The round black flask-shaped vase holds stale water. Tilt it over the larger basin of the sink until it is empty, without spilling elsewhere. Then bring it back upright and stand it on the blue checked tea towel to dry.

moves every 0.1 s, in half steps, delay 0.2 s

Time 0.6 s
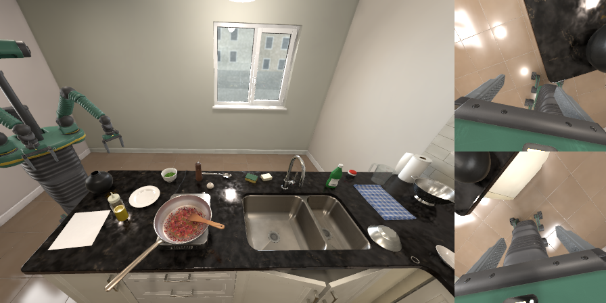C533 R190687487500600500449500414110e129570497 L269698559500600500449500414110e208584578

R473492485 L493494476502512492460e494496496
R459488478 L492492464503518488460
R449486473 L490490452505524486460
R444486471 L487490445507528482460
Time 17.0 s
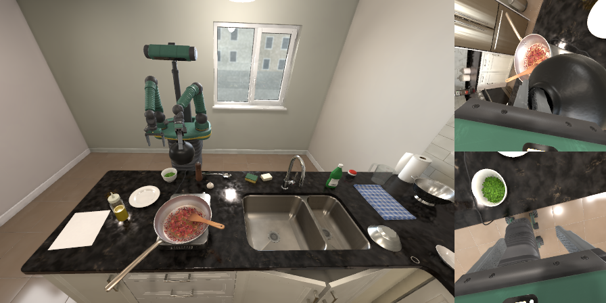C533 R369683553500600500400500500110e362568615 L442641472514571431485571569011e457573593

B508570499
B507568499
B507566499
B507564499
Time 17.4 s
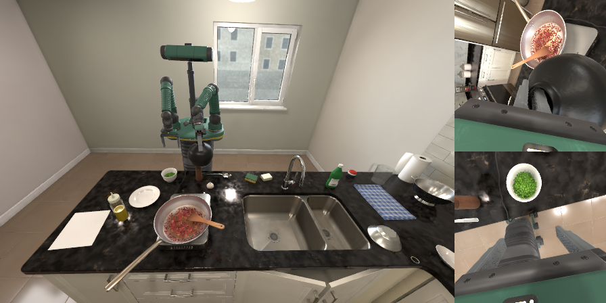C533 R404683550500600500400500500110e393568612 L477641468514571431486571569011e488573589

B506562499
B506560499
B506557499
B506554499
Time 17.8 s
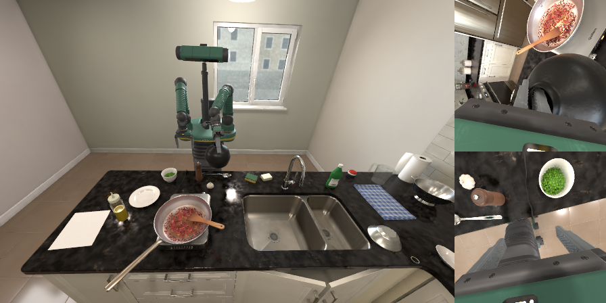C533 R428683547500600500400500500110e421568609 L500641466514571431486571569011e515573586

B505550499
B505547499
B505544499
B504541500
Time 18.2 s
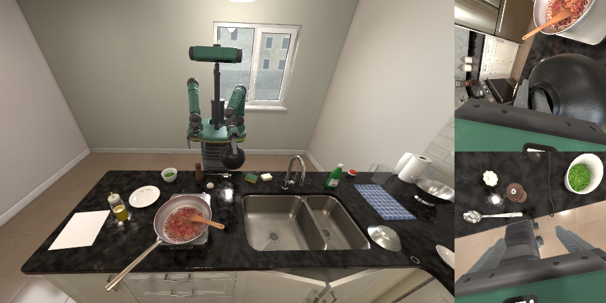C533 R453683545500600500400500500110e443568607 L526641463514571431486571569011e537573584

B504537500
B504534499
B503530499
B502525500
